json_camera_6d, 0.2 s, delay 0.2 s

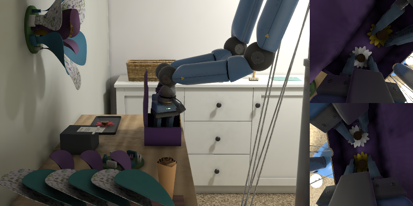R 35 87 1622, -2 97 -24, -100 -1 4, 38. L 29 108 1534, -9 91 41, 90 -10 42, 38. Base. Camera 1253, 0 -98 -21
{"right": {"position": [0.035, 0.087, 1.622], "rotation": [-0.037, -0.243, -0.969, -0.999, -0.008, 0.040], "gripper": 0.038}, "left": {"position": [0.029, 0.108, 1.534], "rotation": [-0.423, -0.408, 0.809, 0.902, -0.099, 0.421], "gripper": 0.038}, "base": [0.000, 0.000, 0.000]}

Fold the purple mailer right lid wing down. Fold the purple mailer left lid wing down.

{"right": {"position": [0.035, 0.014, 1.632], "rotation": [-0.037, -0.298, -0.954, -0.999, -0.008, 0.041], "gripper": 0.032}, "left": {"position": [0.024, 0.048, 1.492], "rotation": [-0.322, -0.478, 0.817, 0.943, -0.086, 0.321], "gripper": 0.032}, "base": [0.000, 0.000, 0.000]}
